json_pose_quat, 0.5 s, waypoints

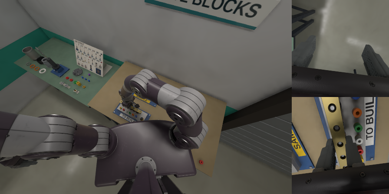R 335 89 91, -1 0 -100, -83 56 0, 24. L 56 484 309, 0 -1 -100, -89 45 -1, 94. Base. Camera 4 -3 862, 46 -4 -89, -9 -100 0
{"right": {"position": [0.335, 0.089, 0.091], "rotation": [0.003, 0.468, -0.884, -0.001], "gripper": 0.024}, "left": {"position": [0.056, 0.484, 0.309], "rotation": [0.001, 0.523, -0.852, 0.004], "gripper": 0.094}, "base": [0.000, 0.000, 0.000]}

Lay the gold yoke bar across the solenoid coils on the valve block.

{"right": {"position": [0.336, 0.090, 0.082], "rotation": [0.002, 0.468, -0.884, -0.001], "gripper": 0.001}}
